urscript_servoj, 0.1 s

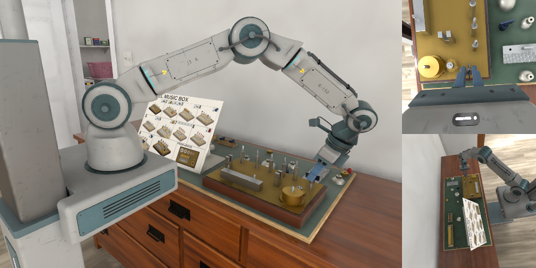R joints 41 61 -15 68 30 73 26, 484 -399 99, 1 41 -91, 100 -2 0, 15. Torso joints 610. Base. Camera -273 -589 462, 72 62 -31, 65 -76 0
servoj([0.7184, 1.0726, -0.2641, 1.1908, 0.5241, 1.2815, 0.4512])
rq_move(221)
set_torso([0.610])
set_base([0.000, 0.000, 0.0000])

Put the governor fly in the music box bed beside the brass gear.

servoj([0.7198, 1.0816, -0.2623, 1.1884, 0.5256, 1.2742, 0.4487])
rq_move(255)
